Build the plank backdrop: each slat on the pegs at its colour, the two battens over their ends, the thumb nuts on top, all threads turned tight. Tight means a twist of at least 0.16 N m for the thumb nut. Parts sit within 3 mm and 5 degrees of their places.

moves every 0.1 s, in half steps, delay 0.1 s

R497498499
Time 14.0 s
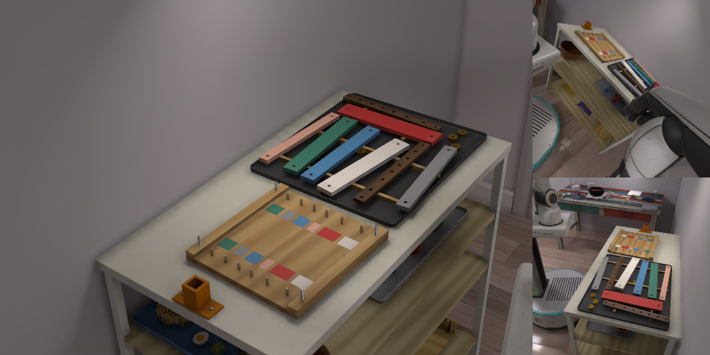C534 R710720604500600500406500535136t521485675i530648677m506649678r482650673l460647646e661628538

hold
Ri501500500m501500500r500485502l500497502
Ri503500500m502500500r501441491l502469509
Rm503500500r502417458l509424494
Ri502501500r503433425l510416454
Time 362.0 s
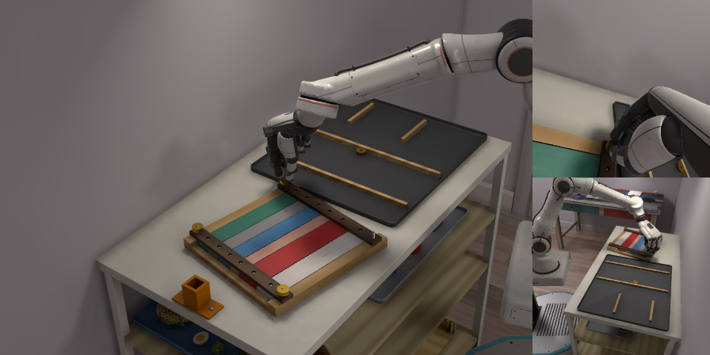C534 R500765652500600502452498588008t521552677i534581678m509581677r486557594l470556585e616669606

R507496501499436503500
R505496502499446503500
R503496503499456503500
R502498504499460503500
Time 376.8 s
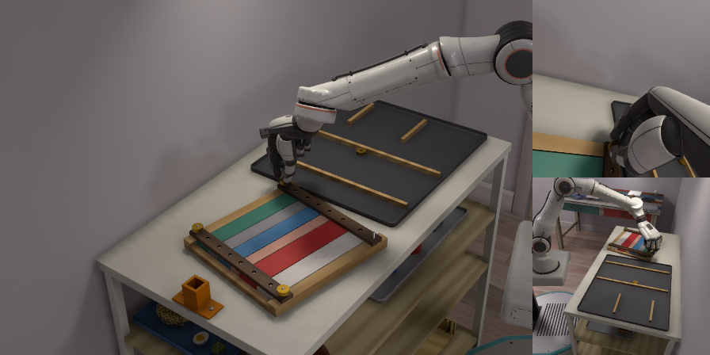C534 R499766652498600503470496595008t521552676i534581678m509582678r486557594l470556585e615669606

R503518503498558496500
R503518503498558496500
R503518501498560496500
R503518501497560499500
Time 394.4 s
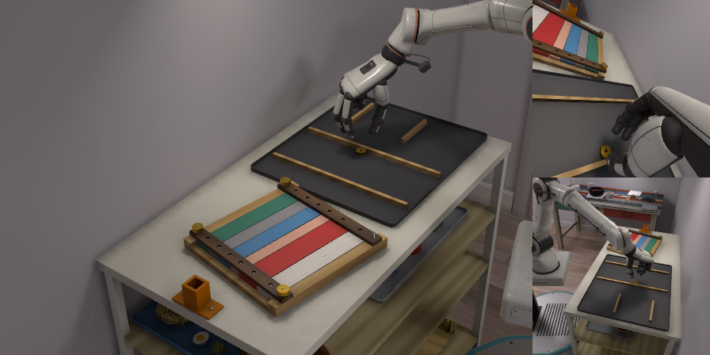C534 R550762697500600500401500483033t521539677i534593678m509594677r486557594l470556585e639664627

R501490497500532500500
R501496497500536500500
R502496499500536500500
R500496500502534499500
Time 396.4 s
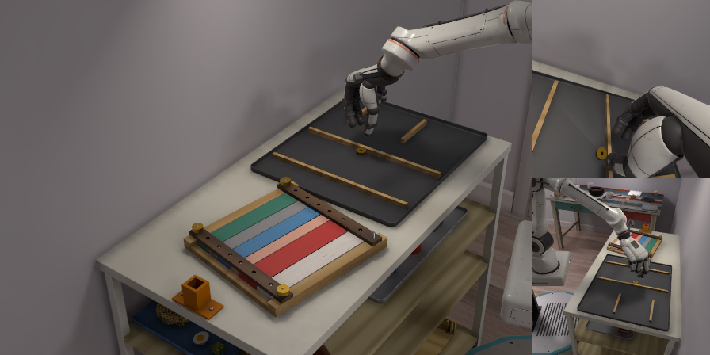C534 R550760697499600499460500592033t521539677i534593678m509594677r486557594l470556585e646659609

R501500502501536497500
R500500500500536500500
R502500499500534500500
R502500499501536497500
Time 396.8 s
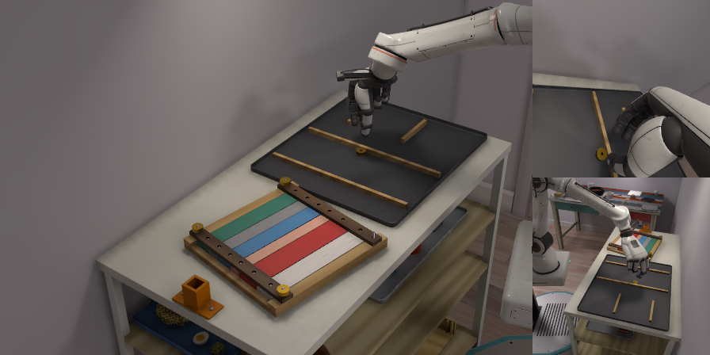C534 R550760698499600500486500599033t521539677i534593678m509594677r486557594l470556585e642660611

R502502499499536498500
R502502499499534498500
R502502499499534498500
R502502499499536498500
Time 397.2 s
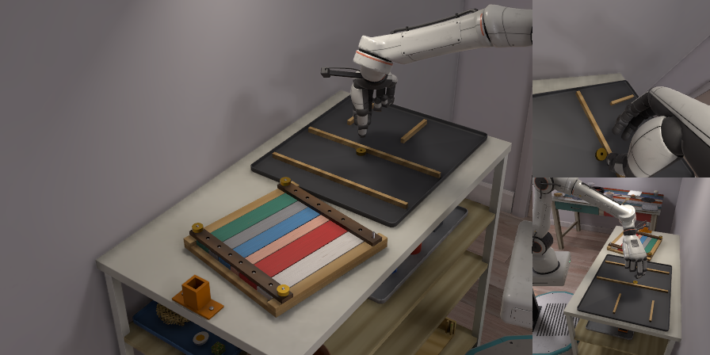C534 R550760698499600500513500599033t521539677i534593678m509594677r486557594l470556585e636661613

R500502500499534498500
R499502498500532500500
R501506497500530500500
R502526499499520498500
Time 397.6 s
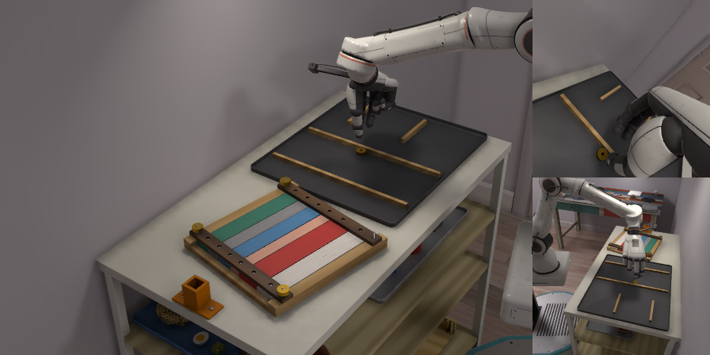C534 R550761698499600501539500592033t521539677i534593678m509594677r486557594l470556585e629664616

R501546502499508498500
R502548499
R502534499
R502518499
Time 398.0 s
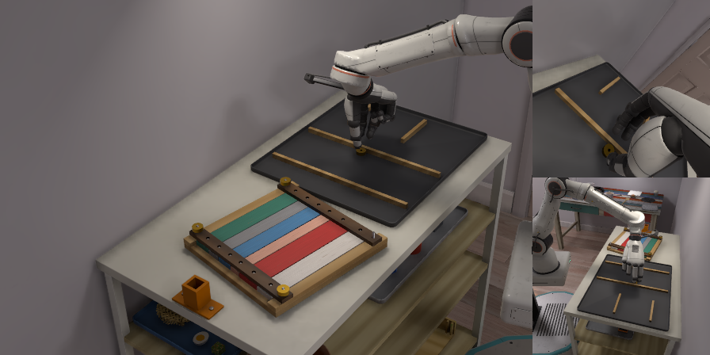C534 R550770697500600500545500589033t521539677i534593678m509594677r486557594l470556585e624667618

hold
hold
hold
R500510496
R498524494
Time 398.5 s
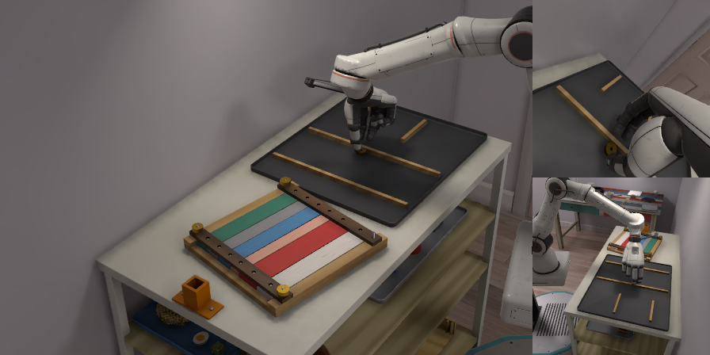C534 R550771698500600500544500590033t521539677i534593678m509594677r486557594l470556585e624667619

R498528494
R499522498
R500522496497500499500m500499501
hold
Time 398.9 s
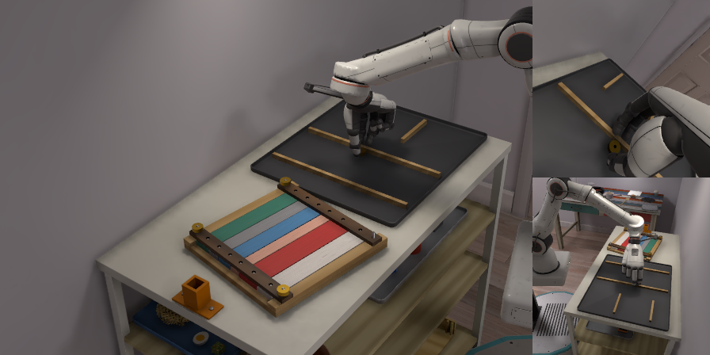C534 R549775697500600502545499590032t521539677i533592677m509593677r486557594l470556585e622668619

hold
R500506496i501502502
R500492496
R501480497i500502501m500500501
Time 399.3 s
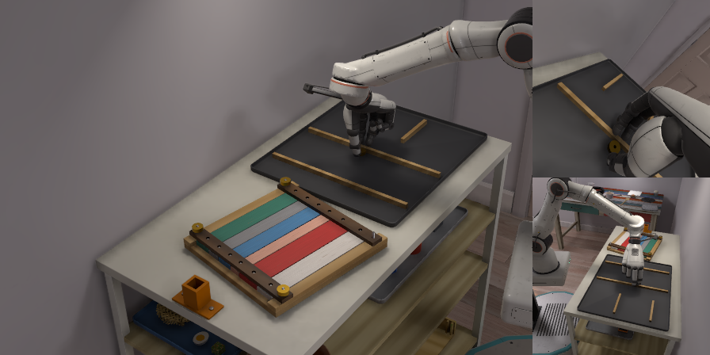C534 R549774697501600502545498589032t521539677i534592678m509593678r486557594l470556585e622668619

R502472499
R502480499i500500499
Ri500499499m500500499
hold
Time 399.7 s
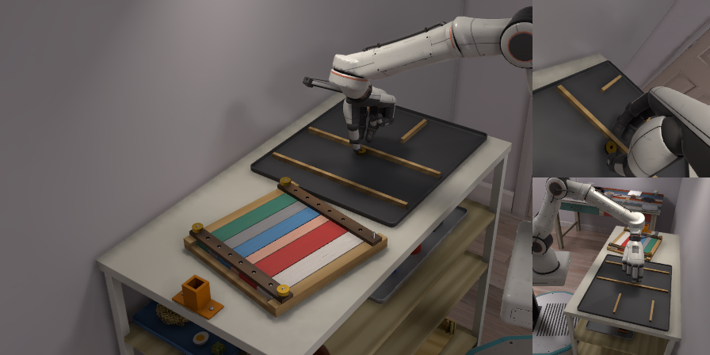C534 R549770696501600500545500590033t521539677i534594678m509593679r486557594l470556585e623667618

hold
R502474499
R502452499
R502450499501490502500
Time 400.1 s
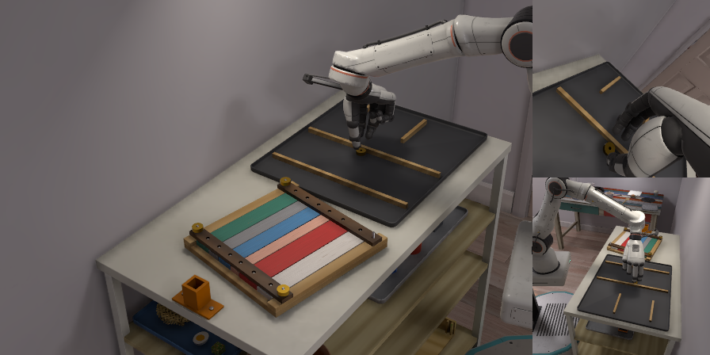C534 R549767697501600500545500590032t521539677i534593678m509593678r486557594l470556585e624667618

R503460501500480500500
R504476500500472500500
R504488500500466500500
R504496500500464500500
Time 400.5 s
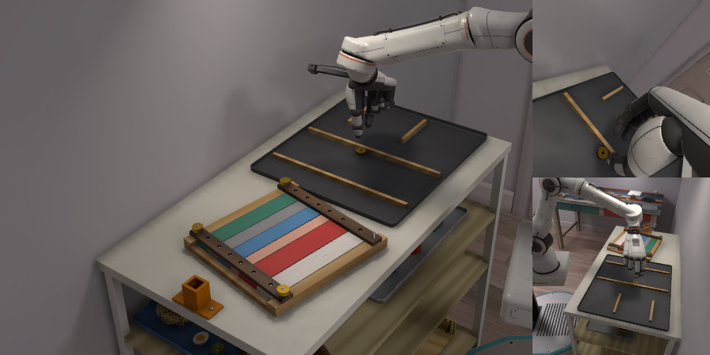C534 R549760697501600500529500596032t521539677i534593678m509593678r486557594l470556585e630664615

R503498501501464502500
R503502501501464502500
R503508501501468502500
R503528501501480502500
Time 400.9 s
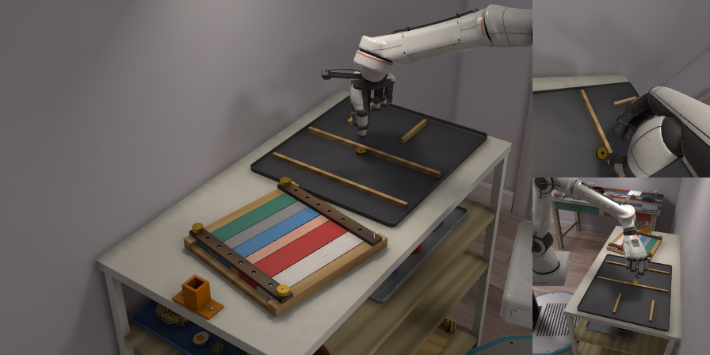C534 R549760697501600500501500600032t521539677i534593678m509593678r486557594l470556585e637661613

R502548499498490501500
R502548499
R502536499501500502500
R502518499
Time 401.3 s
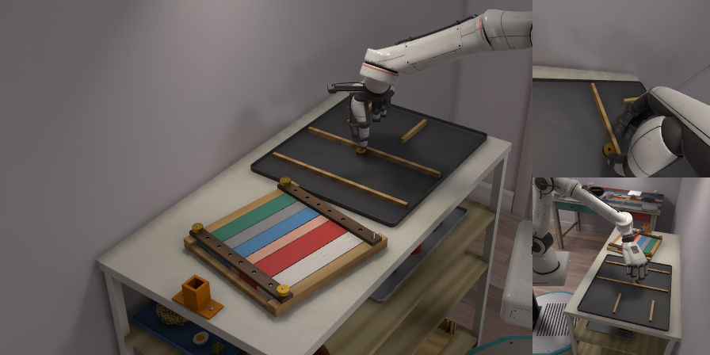C534 R549770697501600499494501600032t521539677i534593678m509593678r486557594l470556585e636662614

R502504499
hold
hold
R501514497502500499500
R500526496
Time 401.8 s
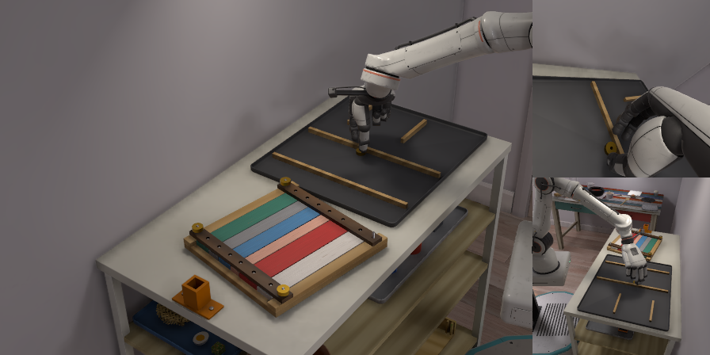C534 R550771697500600500494500600032t521539677i534593678m509593678r486557594l470556585e636662614

R498530496
R499524498
R500524496m500501501
R502524495
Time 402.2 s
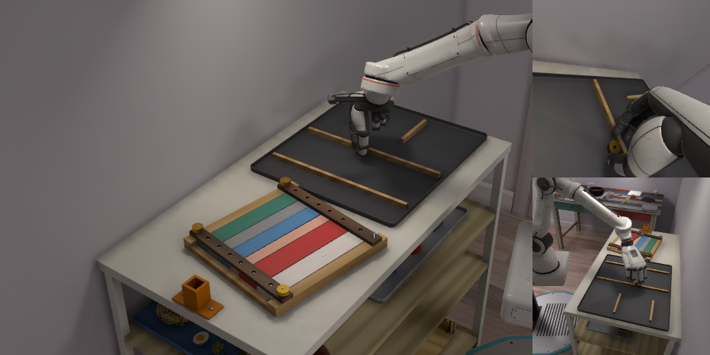C534 R549775697500600502494498600031t521539677i533591677m509592677r486557594l470556585e634662615

Ri501503502
Ri501504502m500503502
R502522495
R502510495i502505502m500504502
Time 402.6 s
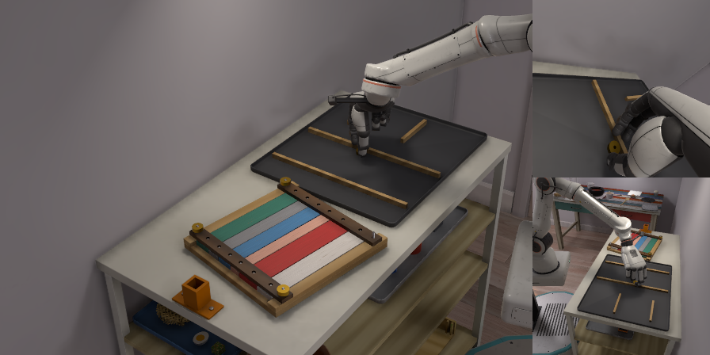C534 R549775697499600503494497600031t521539677i533591677m509592677r486557594l470556585e634662614

R502496495
R501484497
R500476500
R501480502i499499499m500499499
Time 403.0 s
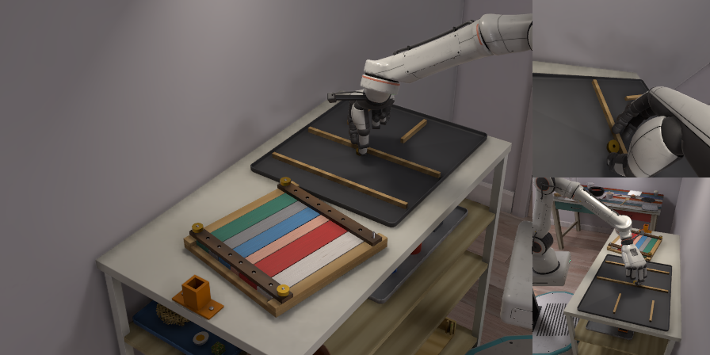C534 R549772696500600501494499600035t521539677i535595679m509595679r486557594l470556585e635662614

R502492499i499498499m500498499
hold
R502498499
Ri500499500
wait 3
R503498501
hold
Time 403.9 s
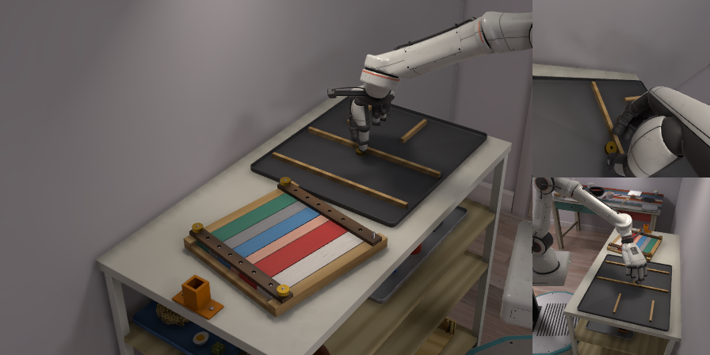C534 R549771697500600500494500600033t521539677i534593678m509593678r486557594l470556585e636662614

hold
hold
R502478499
R502458499500498500500
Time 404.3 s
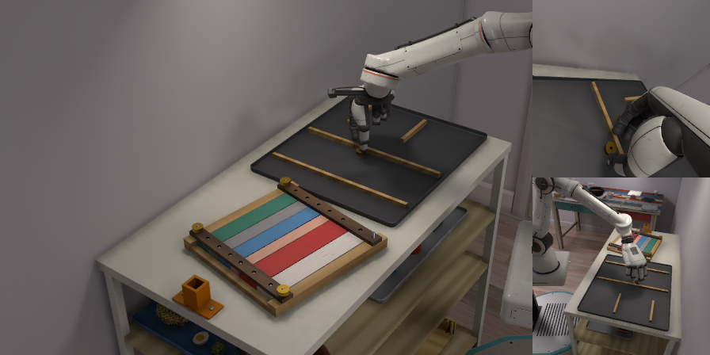C534 R550770697500600500494500600033t521539677i534593678m509593678r486557594l470556585e636662614

R502452499500492500500
R502458499500484500500
R502472499500474500500
R504488500500468500500
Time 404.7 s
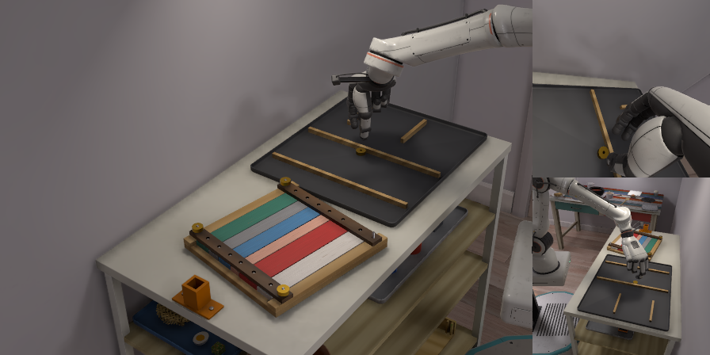C534 R549760697500600501482499598033t521539677i534593678m509593678r486557594l470556585e642660611

R503496501498466501500
R502496499498466501500
R502498499500466500500
R502498499500466500500
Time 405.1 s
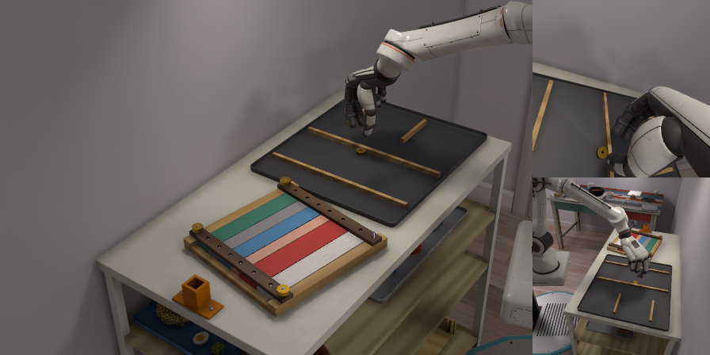C534 R550760697501600500457500590033t521539677i534593678m509593678r486557594l470556585e645659610

R502498499499466503500
R503498501499466503500
R503498501498466501500
R502500499498466501500
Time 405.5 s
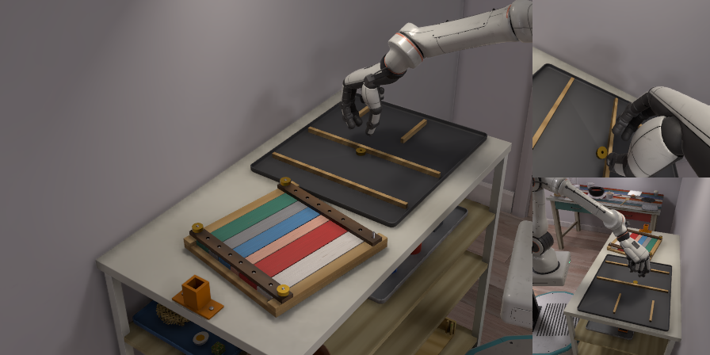C534 R550760697501600500437500578033t521539677i534593678m509593678r486557594l470556585e647659610

R502500499499466503500
R502500499499466503500
R502502499498466501500
R502502499498466501500
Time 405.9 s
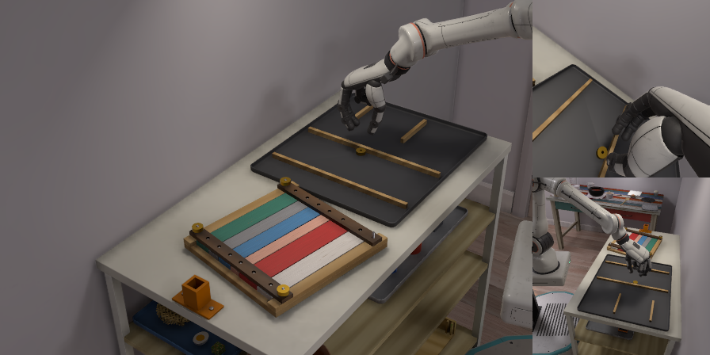C534 R550760697501600500419500559033t521539677i534593678m509593678r486557594l470556585e647659611

R502502499498466501500
R502506499499470503500
R500528500499482503500
R501548502498494501500
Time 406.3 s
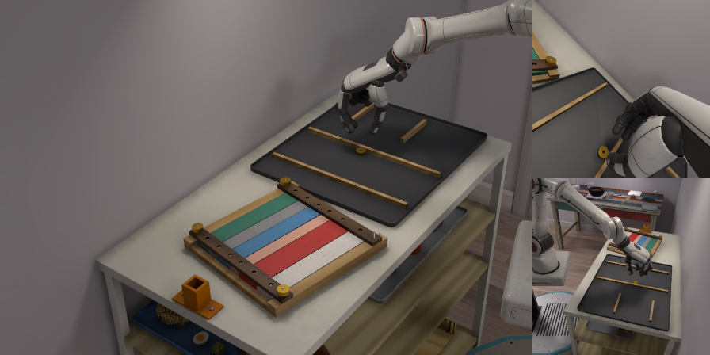C534 R550763698500600500407500538033t521539677i534593678m509593678r486557594l470556585e645660616

R502550499
R502536499500500500500
R501516497
R501504497
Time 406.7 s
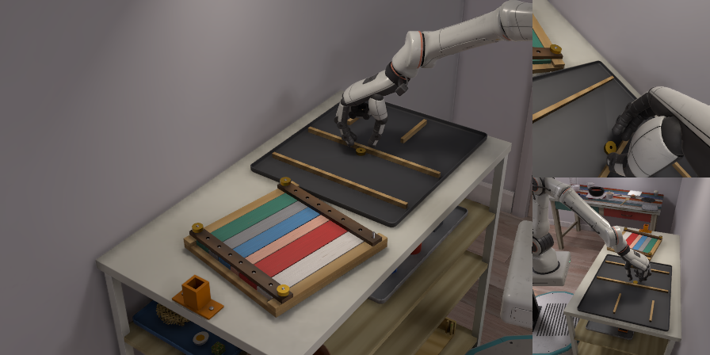C534 R550771698501600499407501537033t521539677i534593678m509593678r486557594l470556585e642661619

hold
hold
R502512499501498502500
R501526497503498501500
R501530497
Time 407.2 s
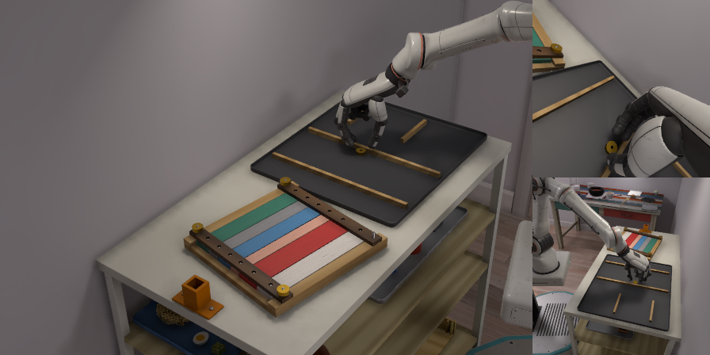C534 R550772697500600500407500536033t521539677i534593678m509593678r486557594l470556585e642661619

R503524497t501501500
R503526497
R501526497t501500500
hold
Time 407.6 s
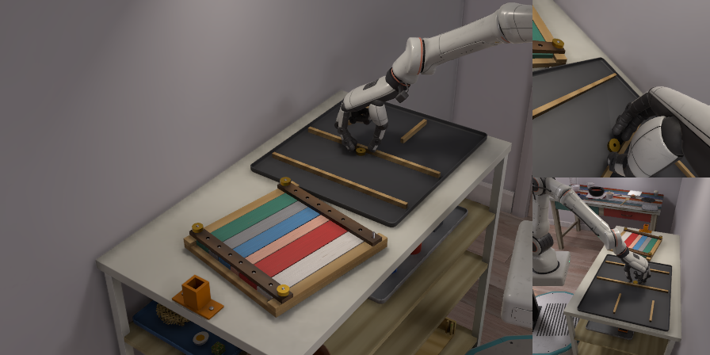C534 R550774697501600501407501537031t521541676i534593678m509593678r486557594l470556585e642661619

hold
R499510498t501499501
R499494498
R499482498
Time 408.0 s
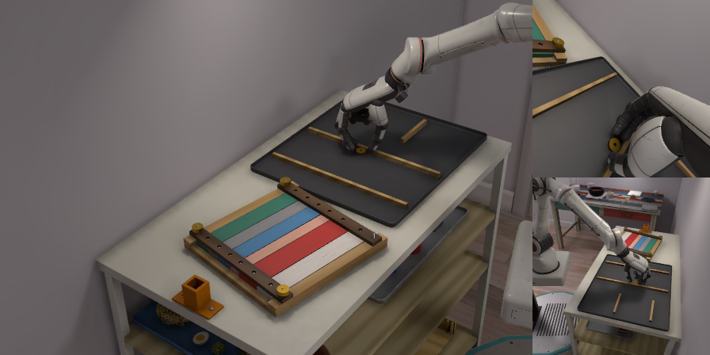C534 R551774697502600501407502537031t521541676i534593678m509593678r486557594l470556585e641662619

R501474497
R501480497
R502492499
hold
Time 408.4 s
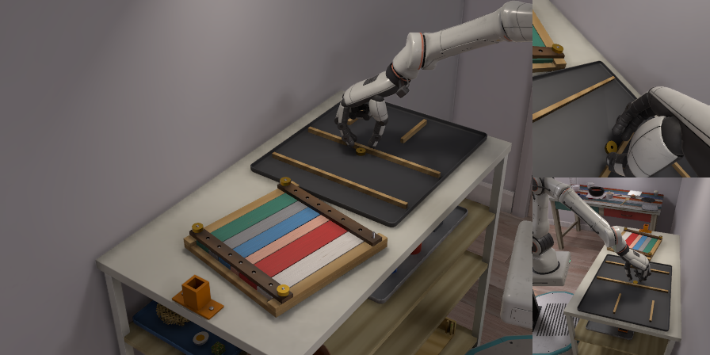C534 R550771697500600501407500536032t522540677i534593678m509593678r486557594l470556585e643661618

hold
R502478499
R502458499
R502450499500492500500
R500458500500482500500
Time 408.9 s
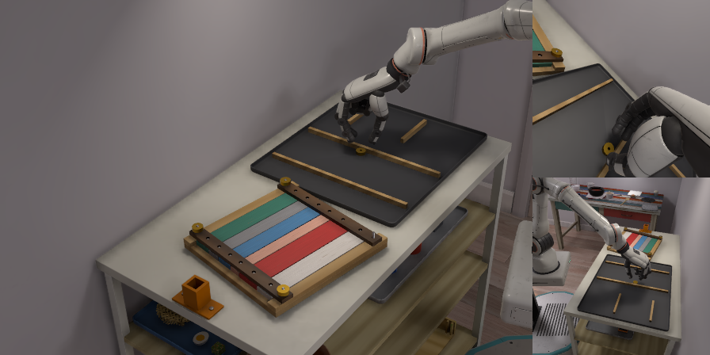C534 R550766697500600501407500536032t522540677i534593678m509593678r486557594l470556585e644660616

R500472500498474501500
R501488502498470501500
R501496502500466500500
R502498499500466500500
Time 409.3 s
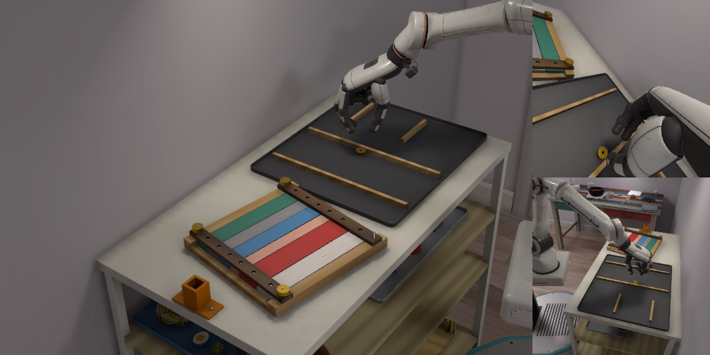C534 R550760697500600501402500519032t522540677i534593678m509593678r486557594l470556585e644661618

R502498499498466501500
R501498502497466499500
R501498502497466499500
R503498501497466499500
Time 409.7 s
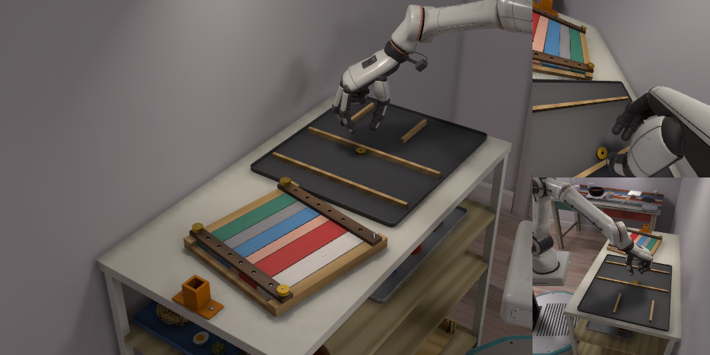C534 R550760698500600501400500492032t522540677i534593678m509593678r486557594l470556585e640663625

R503500501500466500500
R500500500500466500500
R500500500497466499500
R500502500497468499500
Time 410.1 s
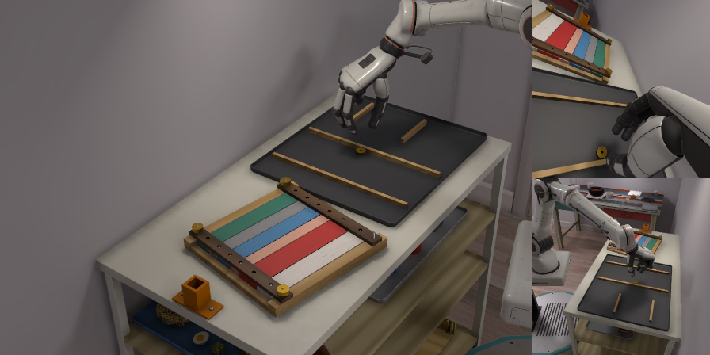C534 R550760698500600501406500466032t522540677i534593678m509593678r486557594l470556585e636667631

R502502499499468498500
R502502499499466498500
R500502500499468498500
R500508500499472498500
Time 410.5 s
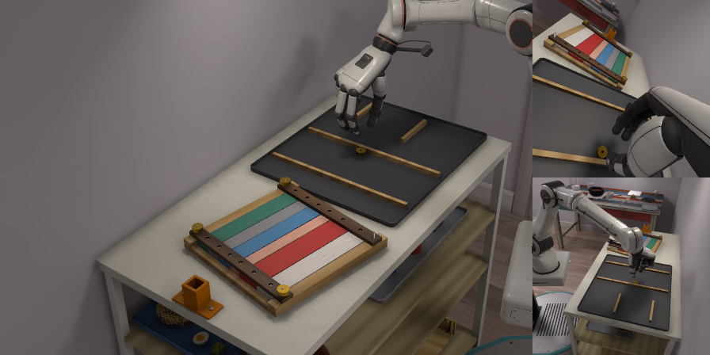C534 R550760698500600500418500443032t522540677i534593678m509593678r486557594l470556585e632671638

R501528497500482500500
R502548499498492501500
R502546499
R502534499
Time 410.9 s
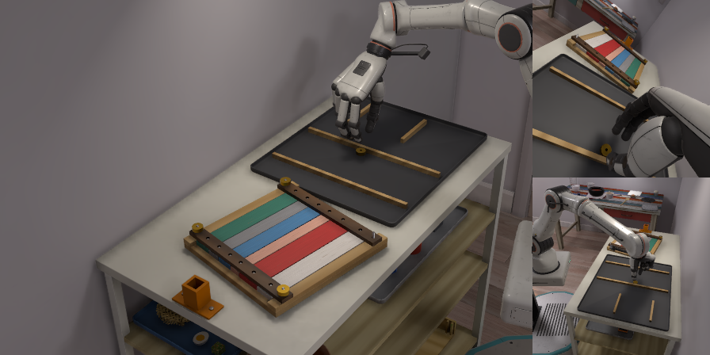C534 R550766698500600500427500431032t522540677i534593678m509593678r486557594l470556585e628675643

R502516499
hold
hold
R501498497
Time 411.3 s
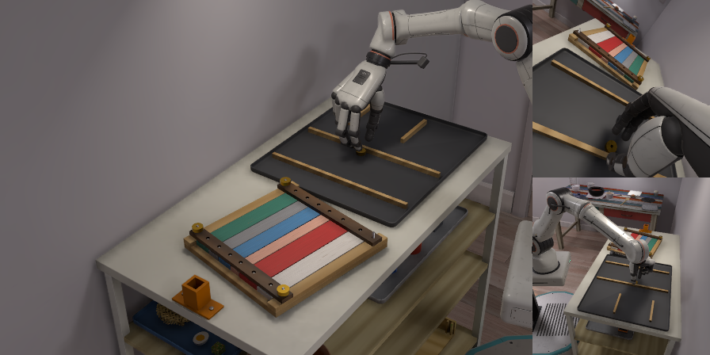C534 R550771698500600500427500431032t522540677i534593678m509593678r486557594l470556585e627676644

hold
hold
hold
R501498497
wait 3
R503512497
R503526497
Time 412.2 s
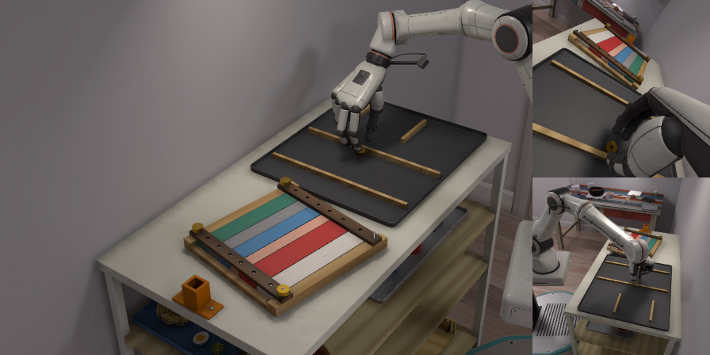C534 R550772698500600500427500431032t522540677i534593678m509593678r486557594l470556585e627676644

R501530497
R501524497
R503516497t499500500
R501514497500498500500t499500500
